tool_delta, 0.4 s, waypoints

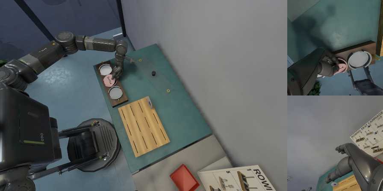R 36 414 -117, 4 14 99, 100 0 -4, 96, tips 15 -12 123, 21 106 124, 4 106 125, -13 107 122, -28 104 102. L -213 776 451, -62 42 -66, -29 -91 -31, 0, tips 15 -39 124, 24 -54 125, 6 -53 125, -10 -42 56, -22 -42 50. Base. Camera 840, -1 92 38, 100 1 0

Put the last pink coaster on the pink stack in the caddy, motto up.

R500500500500500500500 L500500501500500500512t500506500i500494500m500492500r500500503l500501503 B500500500
